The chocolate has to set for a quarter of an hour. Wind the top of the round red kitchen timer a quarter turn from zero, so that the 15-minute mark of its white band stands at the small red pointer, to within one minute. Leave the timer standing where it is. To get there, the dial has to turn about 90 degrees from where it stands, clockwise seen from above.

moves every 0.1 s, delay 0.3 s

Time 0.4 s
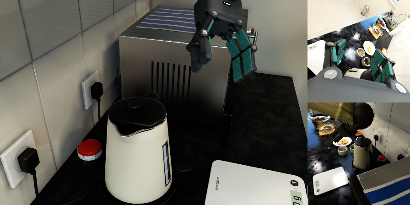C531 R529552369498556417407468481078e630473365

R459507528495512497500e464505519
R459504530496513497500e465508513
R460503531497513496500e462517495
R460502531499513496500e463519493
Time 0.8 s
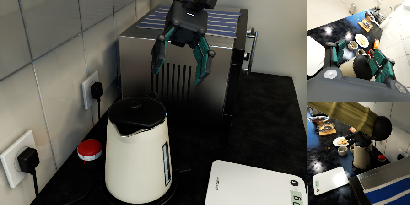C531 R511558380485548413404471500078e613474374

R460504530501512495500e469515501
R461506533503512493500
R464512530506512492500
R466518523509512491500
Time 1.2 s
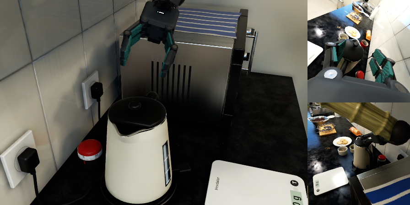C531 R493560393473546416404477519078e597479376

R471525516510511490500
R477530512511510490500
R482535507512509490500
R486539501513508490500e482525476
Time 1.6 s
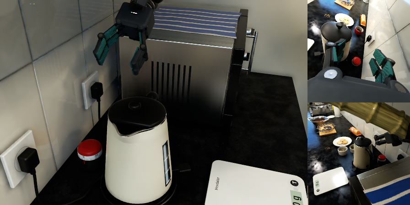C531 R478566405467558426406488533078e584487376

R489541497513507491500e486522479
R491540496512505491500
R494536495510504492500
R496530494508504494500
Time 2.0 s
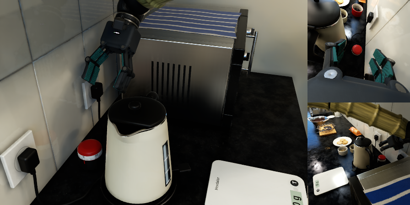C531 R470583408469575442410496543078e574497368

R498518496505503497500
R501506499502501499500
hold
hold
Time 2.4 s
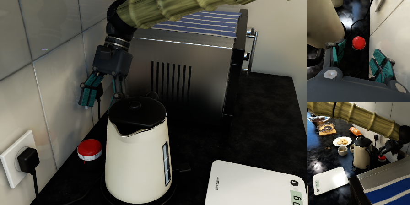C531 R467598406475585454412500548078e568508359

hold
hold
R497505495503497499496
R494510489505493498500
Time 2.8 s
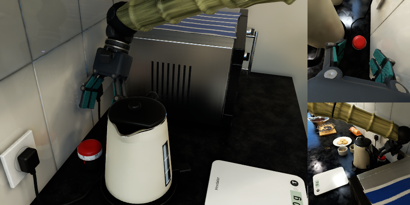C531 R467598406475586455412500548078e568509358

R492515486507491498500
R491516486507491498500
R493516486508491497500
R494516486508490498500
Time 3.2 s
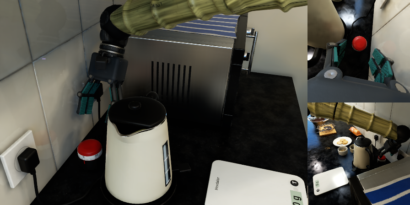C531 R465601403480588458409499542074e566512356

R494518486507490498500
R495519488507491498500
R496518490507492498500
R498515491506493498500
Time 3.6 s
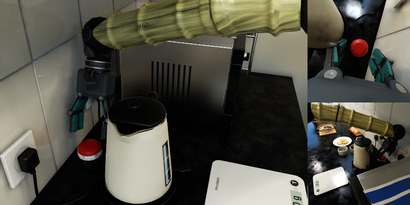C531 R461609396489593466404499528074e563519351

R500512494504495499500
R500508497
hold
R501500499500500500500
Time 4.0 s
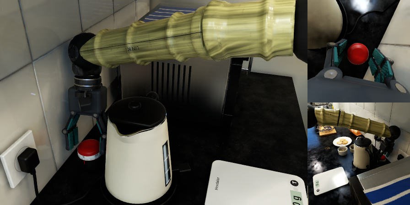C531 R459617392496597474401500517074e560527346

hold
hold
hold
hold
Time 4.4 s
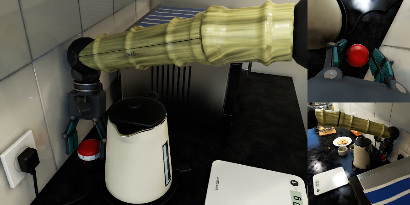C531 R459619392496597475401500516074e560529346

hold
R502498501
hold
R501499500
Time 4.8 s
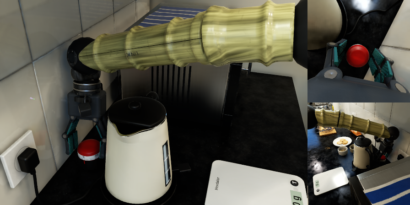C531 R459619391496597475401500516074e560529345

hold
hold
R501499500500500500474
hold
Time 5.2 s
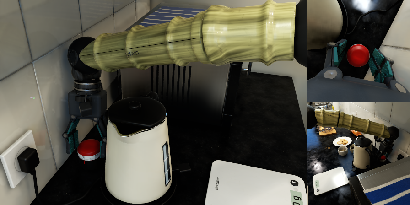C531 R459619392496597475401500516074e560529345

R500499500
hold
hold
hold
